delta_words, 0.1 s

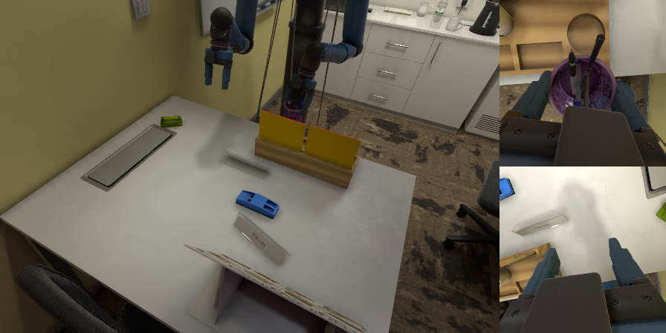R -106 562 1051, -9 94 -33, -81 12 58, 72. L 211 677 1096, -25 93 -28, -75 0 67, 84. Base. Camera 1144, 2 68 73, 100 -3 0

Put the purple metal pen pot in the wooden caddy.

R right 0 L left 7 down 4 away 5 cw 1 close 10 B500500500
